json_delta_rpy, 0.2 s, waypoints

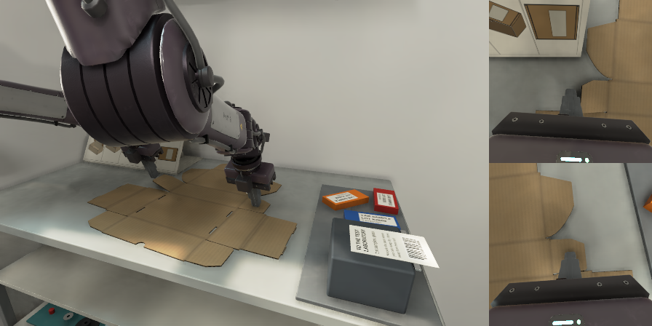R 571 -152 797, 38 0 -92, 1 -100 1, 0. L 564 194 814, 37 1 -93, 4 -100 0, 0. Base. Camera -4 -414 1123, 84 43 -33, 46 -89 0

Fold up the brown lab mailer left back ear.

{"right": {"position": {"x": -1.6, "y": 1.4, "z": -6.6}, "rotation": {"roll": 0.2, "pitch": 0.3, "yaw": 0.2}, "grip": 0.01}, "left": {"position": {"x": 1.0, "y": -11.9, "z": -3.6}, "rotation": {"roll": 0.0, "pitch": -0.1, "yaw": 0.0}}, "base": {"forward": 0.0, "left": 0.1, "turn_left": 0.0}}
